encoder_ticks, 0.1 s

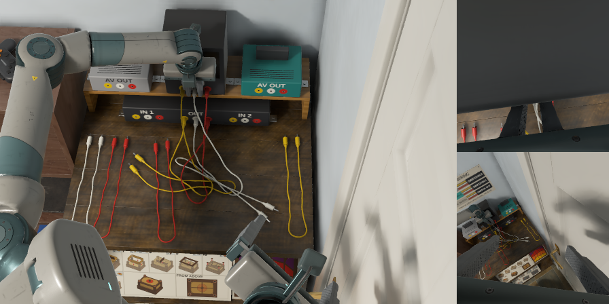R joints 35 137 30 125 -30 64 -126, 305 -222 677, 66 30 -69, 5 -93 -36, 128. L joints 96 46 -110 81 -99 71 -104, 738 418 135, 21 16 -96, 62 -78 0, 20. Torso joints 789. Base. Camera -41 -419 1527, 41 38 -83, 66 -75 -1
2442,3604,2394,3470,1705,2773,609,128,3141,2571,798,2966,925,2853,866,20,789,0,0,2048

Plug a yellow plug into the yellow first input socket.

2443,3603,2393,3473,1704,2771,610,128,3153,2575,794,2978,929,2860,871,20,791,0,0,2048
